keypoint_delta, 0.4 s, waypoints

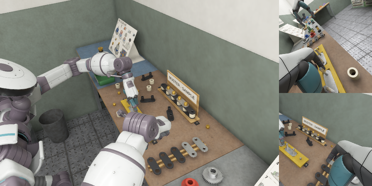R -4 668 605, -16 97 20, 77 0 63, 54, tips 22 7 153, 21 108 155, 9 54 93. L -120 794 983, 3 100 1, -40 0 92, 47, tips 21 -11 153, 21 -102 154, 9 -56 79. Base. Camera 1693, -6 58 81, 99 10 0

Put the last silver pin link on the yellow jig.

R500500500503499503496499498t500500500m500500500 L500500500495500509503500490t500508500i500491500m500501504 B500500500
